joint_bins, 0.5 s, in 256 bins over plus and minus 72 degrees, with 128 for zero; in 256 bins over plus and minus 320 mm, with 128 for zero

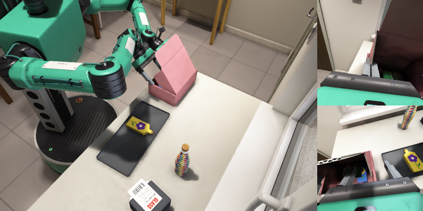R joints 104 9 -105 114 57 -102 127, 549 4 870, 71 -27 -65, -37 -93 -2, 83. L joints 51 58 -70 126 -8 -47 79, 624 187 841, 93 -32 -19, -32 -95 2, 2. Torso joints 464. Base. Camera 724 -764 1651, -13 61 -78, 97 23 2

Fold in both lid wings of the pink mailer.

136 126 128 133 137 129 131 192 128 128 128 128 128 128 128 9 128 128 128 128
